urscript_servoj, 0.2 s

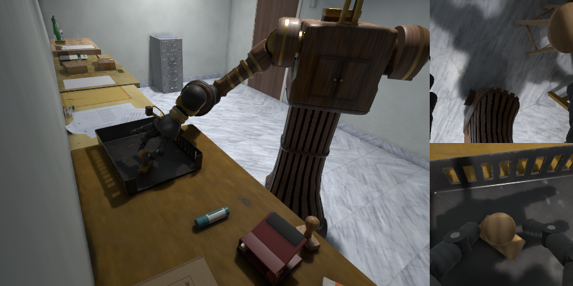R joints 14 48 101 13 -85 138, 592 -603 858, 46 -55 -70, -72 -69 6, 40, tips 0 -30 145, 23 99 132, 0 28 147, -23 98 133. L joints 6 123 126 -63 59 -35, 449 364 1047, 28 -11 -95, 36 -91 21, 126, tips 0 76 145, 23 -74 147, 0 -74 147, -23 -74 147. Torso joints 625. Camera 1165 -260 1285, -84 -17 -51, -23 97 5
servoj([0.2502, 0.8375, 1.7706, 0.2232, -1.4874, 2.4059]) # right
rq_move(173) # right
set_thumb([0.000, -0.030, 0.145]) # right
set_index([0.023, 0.099, 0.132]) # right
set_middle([0.000, 0.028, 0.147]) # right
set_ring([-0.023, 0.098, 0.133]) # right
servoj([0.1061, 2.1432, 2.2018, -1.0914, 1.0338, -0.6095]) # left
rq_move(0) # left
set_thumb([0.000, 0.076, 0.145]) # left
set_index([0.023, -0.074, 0.147]) # left
set_middle([0.000, -0.074, 0.147]) # left
set_ring([-0.023, -0.074, 0.147]) # left
set_torso([0.625])

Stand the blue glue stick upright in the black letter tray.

servoj([0.2511, 0.8366, 1.7702, 0.2226, -1.4874, 2.4051]) # right
set_thumb([0.000, -0.031, 0.145]) # right
set_index([0.023, 0.102, 0.130]) # right
set_middle([0.000, 0.028, 0.146]) # right
set_ring([-0.023, 0.102, 0.130]) # right
